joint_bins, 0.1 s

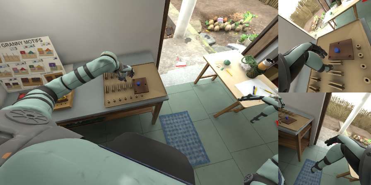R joints 19 22 32 108 110 -138 42, 421 -338 175, -15 40 -91, 94 34 0, 81, tips 13 -10 103, 18 89 104, 3 90 105. L joints 26 53 -28 113 69 -81 46, 468 243 107, -6 1 -100, -93 36 6, 35, tips 13 -16 105, 18 -63 105, 4 -63 105. Torso joints 284. Base. Head 20 54. Camera 104 25 617, 48 20 -85, 34 -94 -3

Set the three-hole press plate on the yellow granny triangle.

128 128 128 128 128 128 128 255 128 128 128 128 128 128 128 128 128 132 120 123 119 124 136 114 110 128 128 128 128 128 128 128 128 128 128 128 128 128 128 128
